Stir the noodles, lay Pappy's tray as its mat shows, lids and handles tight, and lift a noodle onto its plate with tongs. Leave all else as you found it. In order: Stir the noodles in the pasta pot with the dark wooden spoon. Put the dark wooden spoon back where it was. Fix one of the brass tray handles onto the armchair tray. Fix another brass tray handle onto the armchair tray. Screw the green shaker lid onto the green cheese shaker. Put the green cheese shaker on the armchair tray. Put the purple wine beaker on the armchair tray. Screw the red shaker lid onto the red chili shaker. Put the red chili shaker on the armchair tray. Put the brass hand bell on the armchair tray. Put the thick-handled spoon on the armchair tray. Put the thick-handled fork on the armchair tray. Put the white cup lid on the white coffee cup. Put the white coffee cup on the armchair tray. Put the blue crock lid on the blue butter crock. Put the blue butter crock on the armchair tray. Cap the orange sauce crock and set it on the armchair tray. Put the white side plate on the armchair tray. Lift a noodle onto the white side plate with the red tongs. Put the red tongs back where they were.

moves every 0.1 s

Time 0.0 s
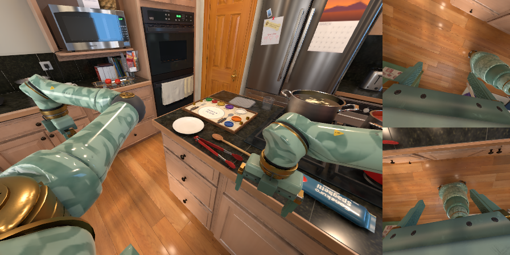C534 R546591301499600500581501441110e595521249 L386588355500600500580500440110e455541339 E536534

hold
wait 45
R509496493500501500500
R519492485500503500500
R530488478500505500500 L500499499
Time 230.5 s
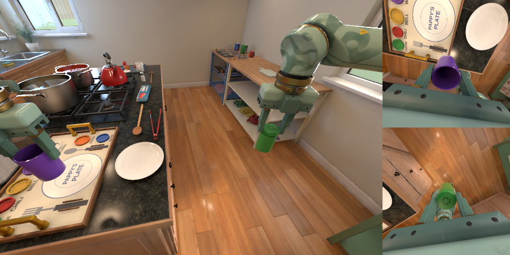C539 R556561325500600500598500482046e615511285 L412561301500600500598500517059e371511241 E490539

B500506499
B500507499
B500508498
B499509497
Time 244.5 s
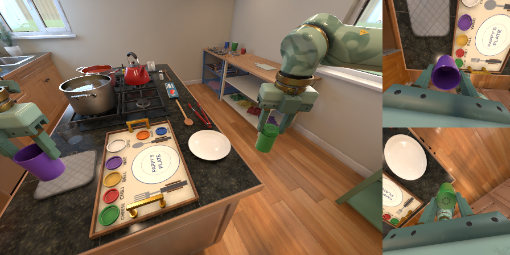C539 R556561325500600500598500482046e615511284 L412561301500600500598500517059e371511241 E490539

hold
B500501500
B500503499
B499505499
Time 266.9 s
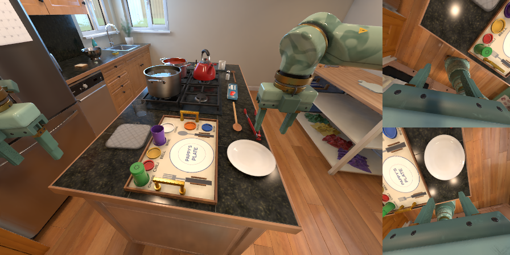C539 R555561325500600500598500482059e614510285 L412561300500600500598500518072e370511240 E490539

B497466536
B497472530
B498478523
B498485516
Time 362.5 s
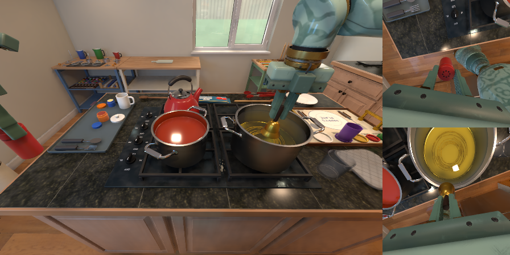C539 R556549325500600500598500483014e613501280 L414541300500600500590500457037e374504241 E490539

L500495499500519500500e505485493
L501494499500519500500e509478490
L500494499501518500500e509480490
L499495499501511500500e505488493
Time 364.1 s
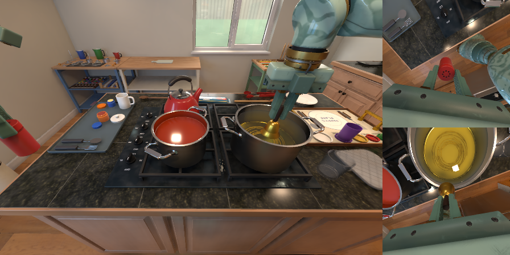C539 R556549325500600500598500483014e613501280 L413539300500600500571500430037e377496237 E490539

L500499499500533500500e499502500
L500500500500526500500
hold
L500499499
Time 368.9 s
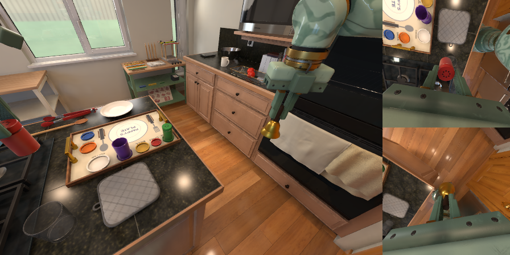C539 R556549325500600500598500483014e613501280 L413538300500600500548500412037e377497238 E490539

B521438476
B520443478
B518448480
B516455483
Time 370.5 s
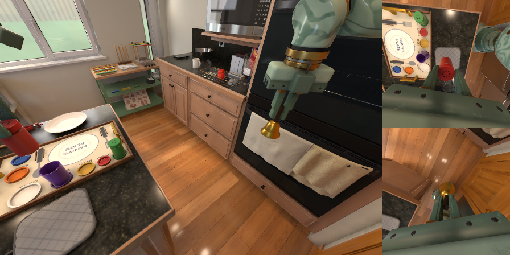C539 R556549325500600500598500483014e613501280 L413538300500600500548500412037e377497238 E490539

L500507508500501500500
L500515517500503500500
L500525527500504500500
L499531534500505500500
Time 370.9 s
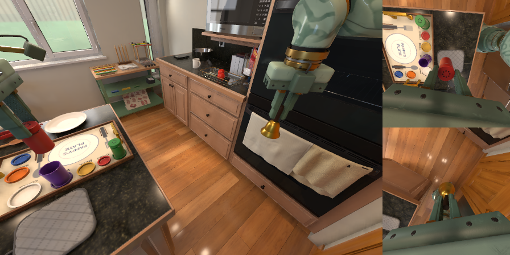C539 R556549325500600500598500483014e613501280 L413544307500600500545500411037e377499243 E490539

L499534537501506500500
L499534537501506500500
L500534537501506500500
L500534537501505500500
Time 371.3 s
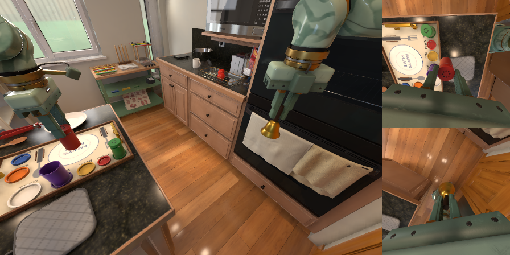C539 R556549325500600500598500483014e613501280 L413561324500600499536499407037e381506257 E490539

L499534538501506500500
L499533537501506500500
L499532535501505501500
L499528531501505501500
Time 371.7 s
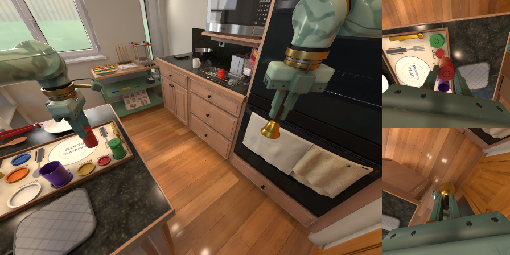C539 R556549325500600500598500483014e613501280 L413575339500600499528499404037e388516269 E490539

L499521523501504500500
L500513516
L500506508501501500500
hold
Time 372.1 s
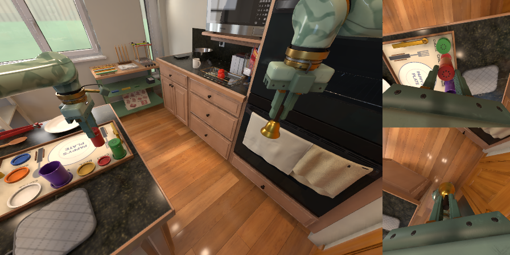C539 R556549325500600500598500483014e613501280 L413580345500600500525500403037e392521275 E490539

hold
hold
hold
hold
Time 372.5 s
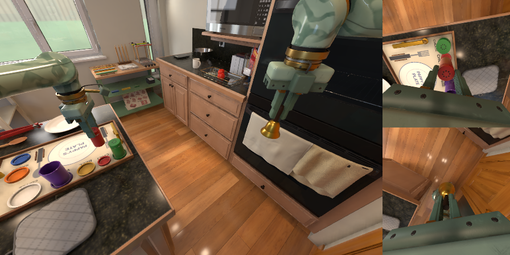C539 R556549325500600500598500483014e613501280 L413580345500600500525500403037e392521275 E490539

hold
hold
hold
L494508495e495499496
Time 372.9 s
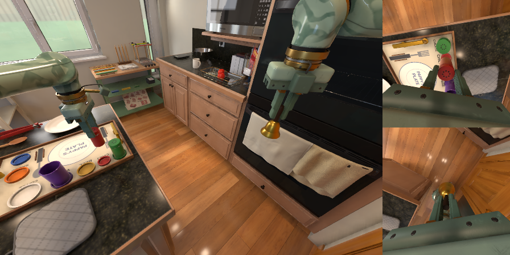C539 R556549325500600500598500483014e613501280 L413580345500600500525500403037e392521275 E490539

L488518491e490504493
L490527492
L495533496
L499535499
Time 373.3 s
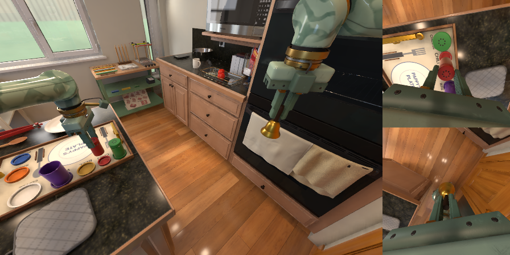C539 R556549325500600500598500483014e613501280 L409592343500600500525500403037e389525273 E490539

L500534500
L500527500
L500519499
L500512499
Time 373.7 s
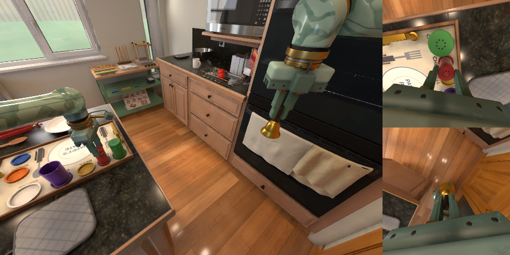C539 R556549325500600500598500483014e613501280 L409603343501600500525500403037e389531274 E490539

L500509499
L500505500
hold
hold
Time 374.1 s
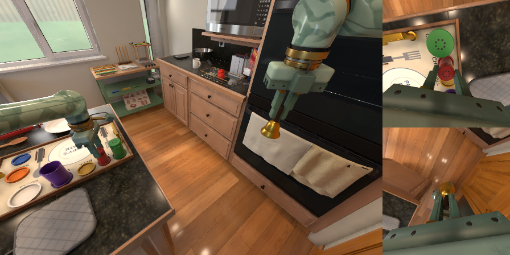C539 R556549325500600500598500483014e613501281 L409604343500600500525500403037e389533275 E490539

hold
L501503500500500501513
hold
hold
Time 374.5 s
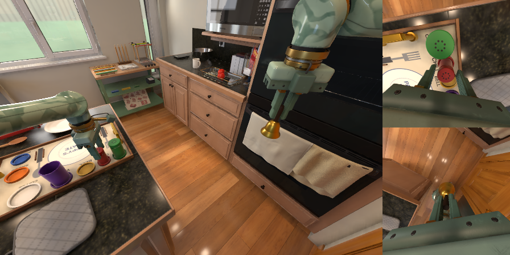C539 R556549325500600500598500483014e613501280 L409605343500600500525500403050e389533275 E490539

L500499499
hold
hold
hold
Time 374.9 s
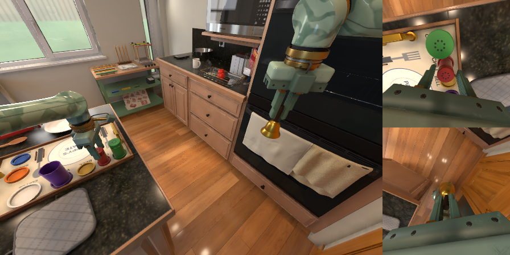C539 R556549325500600500598500483014e613501280 L409605343500600500525500403050e389533275 E490539

L500487499
L500475497500498499500
L501473491500491499500
L502479484500484500500
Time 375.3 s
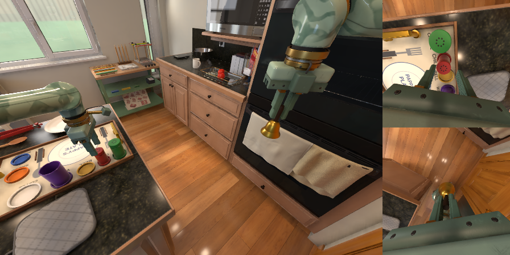C539 R556549325500600500598500483014e613501280 L409597341500600500530500405050e388529273 E490539

L502482481500481500500e490480487
L502483480500480500500
L502482480500480500500
L503482480500480500500
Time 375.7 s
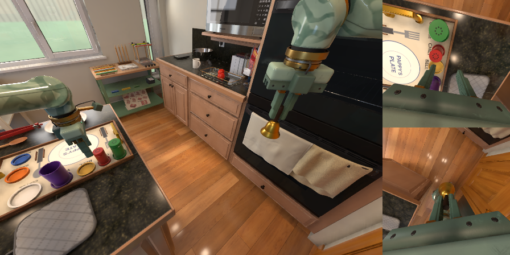C539 R556549325500600500598500483014e613501280 L410590334500600501556501417050e383521267 E490539

L503482481499480500500
L502483481499480500500
L502482480499480500500
L502482480500481500500
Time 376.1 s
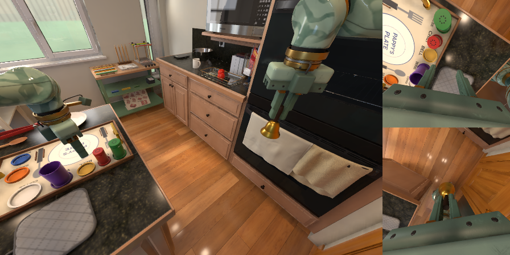C539 R556549325500600500598500483014e613501280 L411582325500600500580501439050e380515260 E490539

L502482480500481500500
L502482480500480499500
L502482481499480499500e493493484
L503482481499481500500e494494485
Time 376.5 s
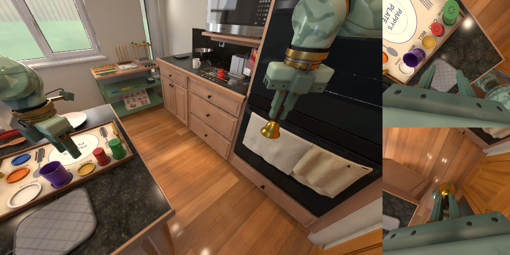C539 R556549325500600500598500483014e613501280 L412575316500600500594500465050e377510253 E490539

L502483481499481500500e495492485
L502482480499480500500e494495485
L502482480500480500500e494496485
L502483481500481500500
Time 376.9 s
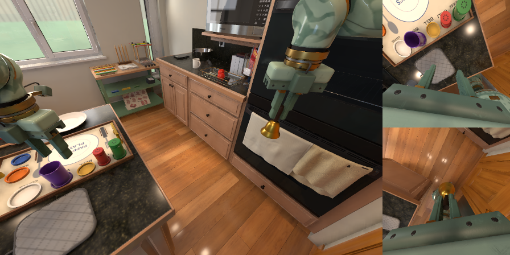C539 R556549325500600500598500483014e613501280 L412567308500600501600500492050e374508247 E490539

L502484482499481500500
L503485483499483500500
L502488486499487500500e497498490
L501491491500491500500e497502494
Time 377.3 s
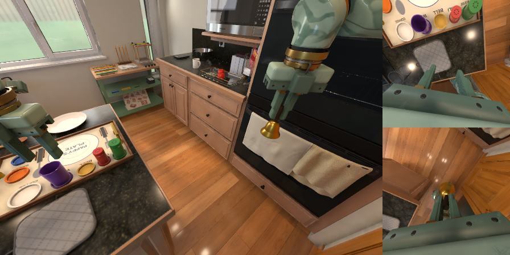C539 R556549325500600500598500483014e613501281 L413562302500600500599500515050e373505241 E490539

L500496495e498503498
hold
hold
hold
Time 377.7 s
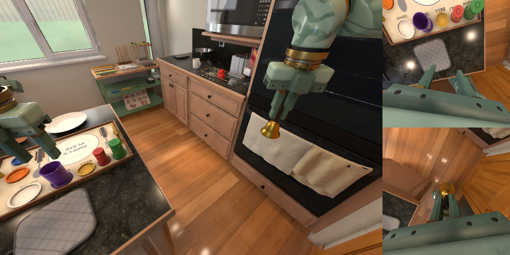C539 R556549325500600500598500483014e613501280 L413561301500600500599500517050e373506240 E490539

B500501503
B499504514
B497509529
B496513545
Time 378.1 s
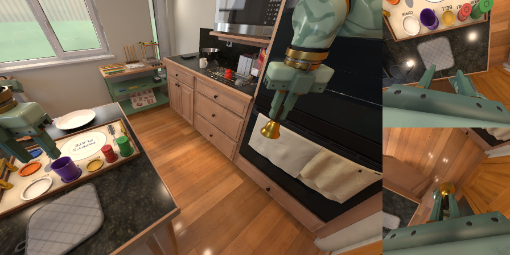C539 R556549325499600500598501483014e614501279 L413561301500600500599500517050e373506242 E490539

B495516557
B494519566
B493521572
B493521573
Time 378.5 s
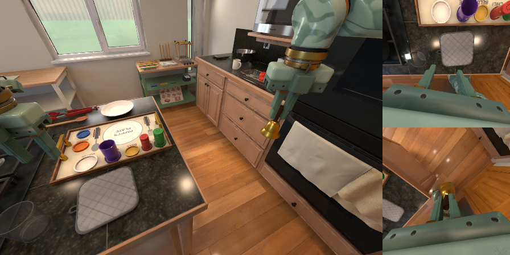C539 R556549325500600500598500483014e616501278 L413561301500600500599500517050e375506244 E490539

B493521572
B494520567
B495517559
B496513546
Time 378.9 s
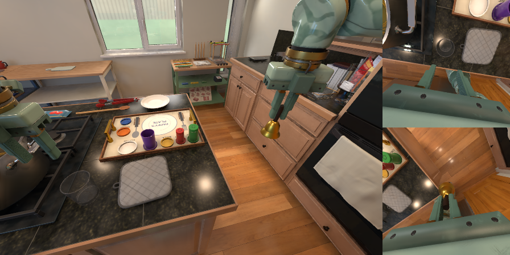C539 R556549325500600500598500483014e615501279 L413561301500600500599500517050e374506243 E490539

L502499500 B497509531
B499505516
B500503510
B501505517
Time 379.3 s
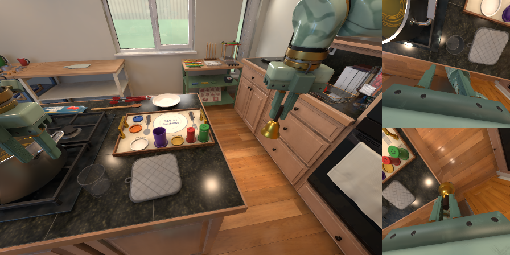C539 R556549325500600500598500483014e613501280 L413561301500600500599500517050e373506241 E490539

B502509531
B503513546
B503517559
B503520568
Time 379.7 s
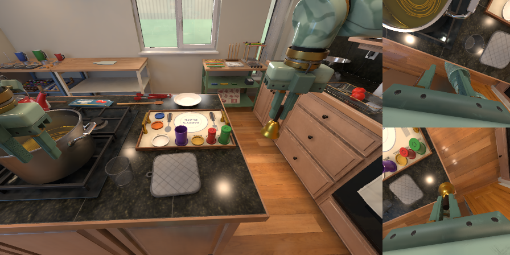C539 R556549325500600500598500483014e616501277 L413561301500600500599500517050e374506243 E490539

B504522573
B504522574
B504521571
B503519566
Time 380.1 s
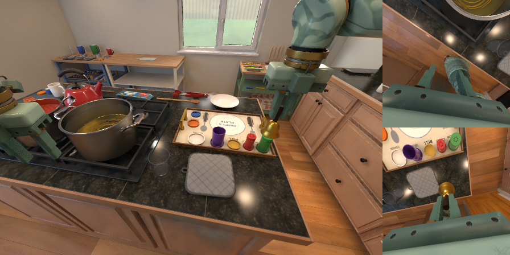C539 R556549325500600500598500483014e616501277 L413561301500600500599500517050e375506243 E490539

B503517557
B502513545
B502509530
B501504514
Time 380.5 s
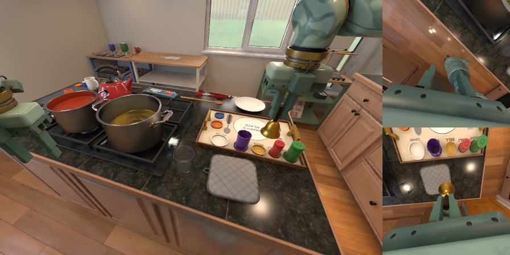C539 R556549325500600500598500483014e614501280 L413561301500600500599500517050e374506241 E490539

hold
hold
hold
hold
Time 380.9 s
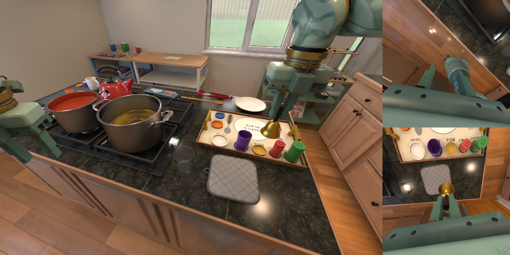C539 R556549325500600500598500483014e613501280 L413561301500600500599500517050e373506240 E490539

R505506508500504500500
R514515517500507500500
R522524527500511500500
R526529532500514500500
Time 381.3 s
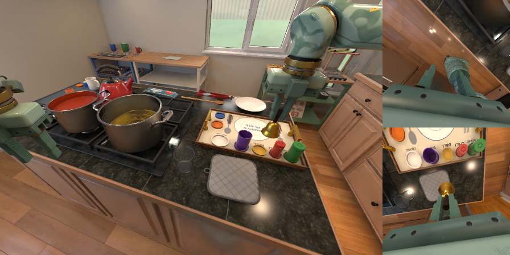C539 R562556334500600500596500471014e613504282 L413561301500600500599500517050e373506240 E490539

R528532535500515499500
R528531535501515499500
R528531536501515499500
R528531535501516500500e495520516
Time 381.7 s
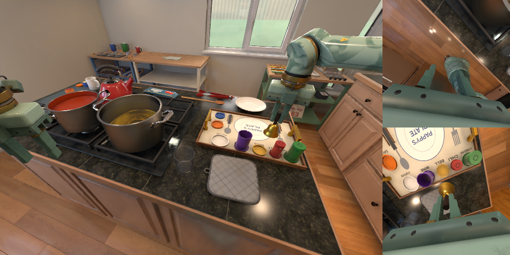C539 R574570349500600499587500451014e613510287 L413561301500600500599500517050e373506240 E490539

R527530534501515500500e494521516
R524527531501513499500
R518520524501510499500
R512513515501507500500
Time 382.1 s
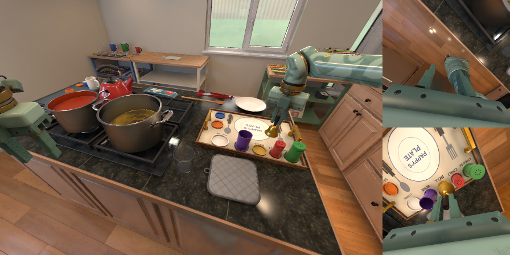C539 R582579359500600499578499437014e609517293 L413561301500600500599500517050e373506240 E490539

R506506507
hold
hold
hold
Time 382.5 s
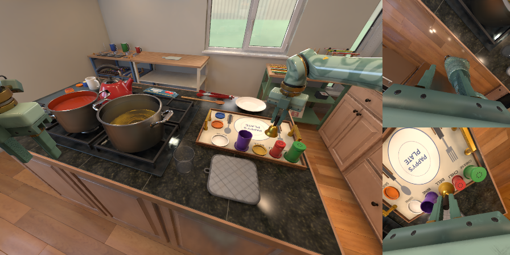C539 R584581361500600500576500435014e609518294 L413561301500600500599500517050e373506240 E490539

hold
hold
R499498500
hold
